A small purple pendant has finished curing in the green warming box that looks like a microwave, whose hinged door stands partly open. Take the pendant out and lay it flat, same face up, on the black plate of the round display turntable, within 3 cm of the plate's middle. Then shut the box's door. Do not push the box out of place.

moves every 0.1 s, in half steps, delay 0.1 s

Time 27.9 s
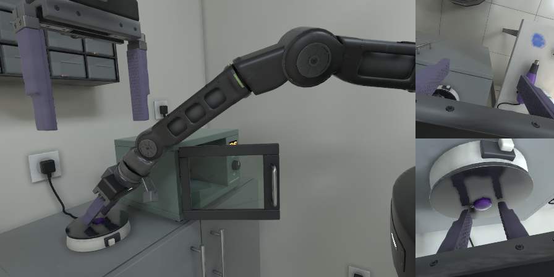C509 R427567390432570523468500405048e548482357 L470505321500600500442500418110e539424272

hold
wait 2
R514476495
R530454490500502497500
R549440482498502493500
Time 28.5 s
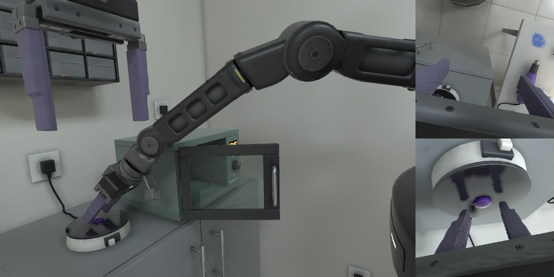C509 R429564390432570523468500405048e548479356 L470505321500600500442500418110e539424272

R571440476496504489500
R585446471495504486500
R593456467494504485500
R599464469495504484500
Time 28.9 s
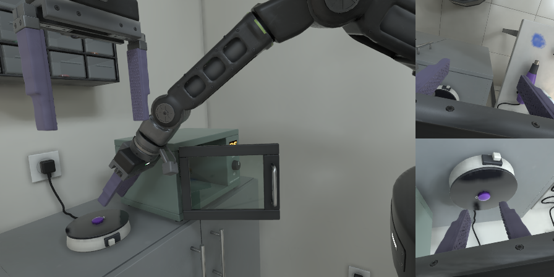C509 R444552384438575523465500406048e556460351 L470505321500600500442500418110e539424273

R602468475495504484500
R604470479495504484500
R606472483495506484500
R606474485493506482500
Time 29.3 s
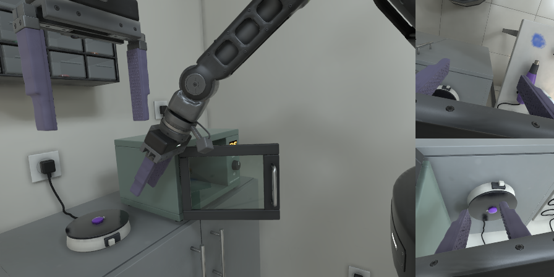C509 R466546378448583521463500407048e568443347 L470505321500600500442500418110e538424273

R607474491493504482500
R608476497492504484500
R608478497492504484500e566458502
R608478499495502484500
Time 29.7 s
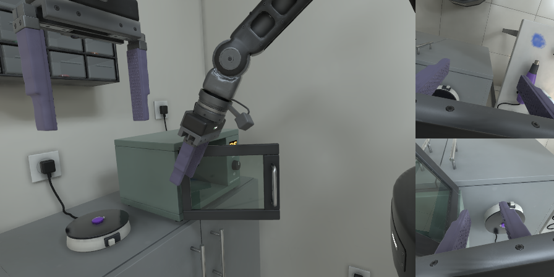C509 R489540376458589518460499408048e583432347 L470505321500600500442500418110e538424273

R608476499495502484500
R609476502493504482500
R608476504493504482500
R596478505494504485500
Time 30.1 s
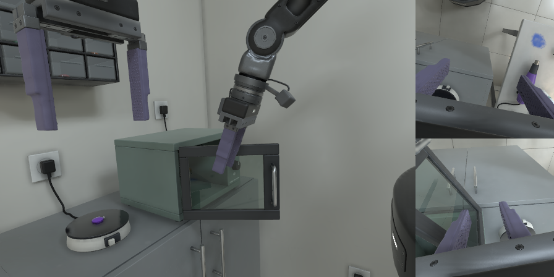C509 R512535376469594514459500409048e599424349 L470505321500600500442500418110e538424273

R582480512495504486500
R562486527497502490500
R543490543499502494500
R526492565502504501500
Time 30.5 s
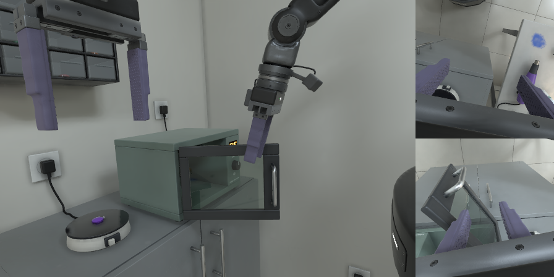C509 R528532380476596511457499410048e612420355 L470505321500600500442500418110e538424273

R510496583504504505500
R495498596506504509500
R483496602508504513500
R469496600509504514500
